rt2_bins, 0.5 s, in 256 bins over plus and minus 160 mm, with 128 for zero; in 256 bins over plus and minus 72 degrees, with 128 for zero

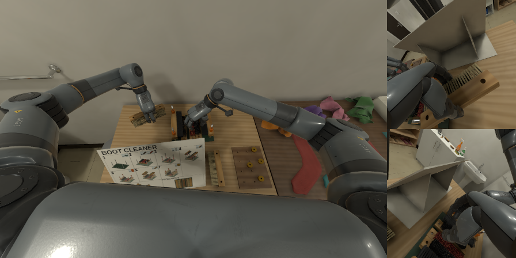R 454 12 194, 0 2 -100, -35 94 2, 37, tips 17 20 124, 26 73 125, 6 73 125, -13 40 66. L 520 277 161, 8 8 -99, 82 57 11, 60, tips 16 -7 124, 27 -83 125, 6 -83 125, -14 -43 57. Base. Head 4 60. Camera 117 4 741, 50 3 -87, 7 -100 0

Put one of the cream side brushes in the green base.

0 129 33 135 127 128 128 157 128 128 128 128 128 128 128 128 128 128 128 128 130 87 155 128 128 164 134 128 128 128 128 128 128 128 128 128 128 128 128 128 128 128 128 128
